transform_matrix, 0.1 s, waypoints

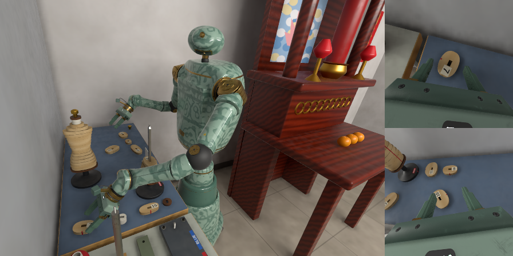R 452 -357 947, 74 20 -65, 26 -97 0, 62. L 638 242 835, 71 -1 -70, 1 -100 2, 73. Base. Camera 593 856 1485, -47 -78 -42, -87 48 8
right matrix: 0.625 0.258 0.737 0.452 0.168 -0.966 0.196 -0.357 0.762 0.001 -0.647 0.947; gripper: 0.062
left matrix: 0.701 0.005 0.713 0.638 0.015 -1.000 -0.007 0.242 0.713 0.015 -0.701 0.835; gripper: 0.073
base: 0.000 0.000 0.000

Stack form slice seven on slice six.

right matrix: 0.625 0.258 0.737 0.452 0.167 -0.966 0.197 -0.356 0.763 0.000 -0.647 0.948
left matrix: 0.696 0.005 0.718 0.658 0.012 -1.000 -0.005 0.241 0.718 0.012 -0.696 0.818
